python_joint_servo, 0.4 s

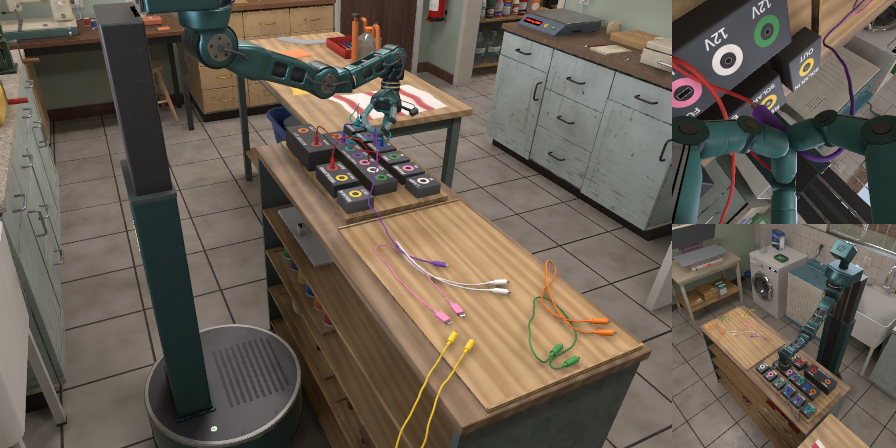R joints -11 59 44 -7 -110 149, 550 24 1045, -56 -50 -66, -52 -40 75, 1, tips 0 -5 132, 9 5 136, -9 5 136. Torso joints 735. Base. Camera -180 -1329 1717, 34 77 -54, 92 -40 1
arm.servo_j([-0.196, 1.032, 0.767, -0.114, -1.917, 2.608])
arm.gripper.move(0.001)
arm.move_thumb(0.000, -0.005, 0.132)
arm.move_index(0.009, 0.005, 0.136)
arm.move_middle(-0.009, 0.005, 0.136)
torso.move(0.735)
base.move(0.000, 0.000, 0.000)

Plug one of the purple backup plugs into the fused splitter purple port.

arm.servo_j([-0.416, 0.920, 0.916, -0.160, -1.884, 2.501])
arm.gripper.move(0.000)
arm.move_thumb(0.000, 0.001, 0.128)
arm.move_index(-0.007, -0.004, 0.122)
arm.move_middle(0.007, -0.004, 0.122)
